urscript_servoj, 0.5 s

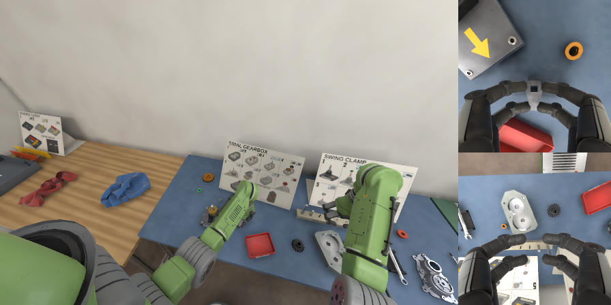R joints 15 -15 85 45 114 154 9, 486 -308 230, 0 0 -100, 0 100 0, 22, tips 18 -19 131, 18 19 130, -18 19 130, -18 -19 131. L joints -20 3 39 48 144 112 -50, 506 44 17, -2 1 -100, 83 -56 -2, 18, tips 18 16 130, 18 -18 130, -18 -13 131, -18 12 130. Torso joints 835. Base. Camera 115 19 838, 72 18 -67, 24 -97 0
servoj([0.2640, -0.2655, 1.4875, 0.7902, 1.9960, 2.6955, 0.1615]) # right
rq_move(211) # right
set_thumb([0.018, -0.019, 0.131]) # right
set_index([0.018, 0.019, 0.130]) # right
set_middle([-0.018, 0.019, 0.130]) # right
set_ring([-0.018, -0.019, 0.131]) # right
servoj([-0.3474, 0.0545, 0.6827, 0.8440, 2.5068, 1.9466, -0.8772]) # left
rq_move(219) # left
set_thumb([0.018, 0.016, 0.130]) # left
set_index([0.018, -0.018, 0.130]) # left
set_middle([-0.018, -0.013, 0.131]) # left
set_ring([-0.018, 0.012, 0.130]) # left
set_torso([0.835])
set_base([0.000, 0.000, 0.0000])

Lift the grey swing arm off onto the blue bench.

servoj([0.2641, -0.2626, 1.4858, 0.7880, 1.9964, 2.6956, 0.1615]) # right
set_thumb([0.018, -0.020, 0.131]) # right
set_ring([-0.018, -0.019, 0.130]) # right
servoj([-0.3473, 0.0691, 0.6327, 0.8387, 2.5447, 1.8697, -0.8384]) # left
rq_move(223) # left
set_thumb([0.018, 0.016, 0.129]) # left
set_index([0.018, -0.017, 0.129]) # left
set_middle([-0.018, -0.013, 0.130]) # left
set_ring([-0.018, 0.011, 0.130]) # left
set_base([0.000, 0.000, -0.0001])
